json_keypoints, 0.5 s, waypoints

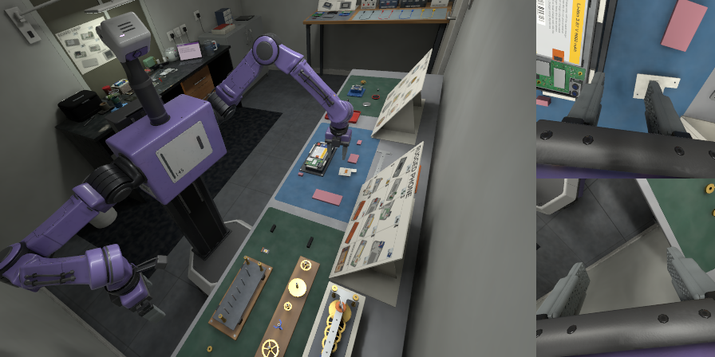R 368 -390 142, 0 0 -100, 97 -25 1, 94. L 499 434 75, -1 0 -100, 97 24 -1, 50. Base. Camera 836 -328 801, -50 49 -71, 79 60 -14
{"right": {"points": [368.0, -389.5, 262.4, 313.3, -375.7, 142.1, 423.7, -404.2, 142.7]}, "left": {"points": [500.3, 433.8, 194.9, 533.1, 442.3, 74.7, 465.5, 425.8, 75.2]}, "base": [0.0, 0.0, 0.000]}

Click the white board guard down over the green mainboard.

{"right": {"points": [367.9, -389.8, 262.2, 313.1, -375.9, 142.0, 423.5, -404.5, 142.4]}, "left": {"points": [554.2, 418.4, 169.2, 585.9, 427.6, 49.2, 523.1, 408.8, 49.1]}}
